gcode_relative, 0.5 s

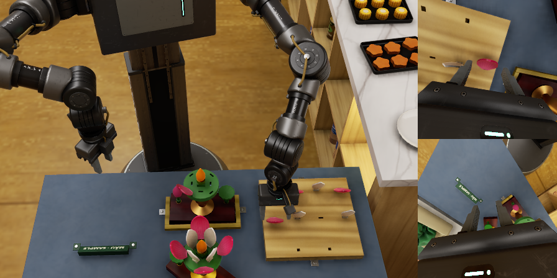R 452 -232 265, 0 1 -100, -72 69 1, 38. L 624 225 63, 10 -3 -99, -23 -97 0, 67. Base. Camera 1326 -138 1382, -61 14 -78, 25 97 -2

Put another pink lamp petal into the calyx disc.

T2 G91 G1 X0.3 Y0.0 Z-21.6 A0.0 B-0.2 C0.2 S66.8
